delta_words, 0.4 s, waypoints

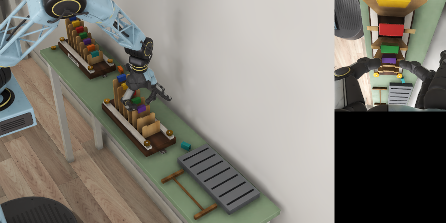R -103 1150 1440, 0 100 0, 82 0 58, 42, tips 0 -34 158, 30 122 159, 0 31 160, -30 115 166. Base. Camera 1284, 0 63 77, 100 0 0

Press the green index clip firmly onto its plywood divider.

R left 16 up 26 away 20 open 1t500499500i500503498m500501500r500506495 B500500500
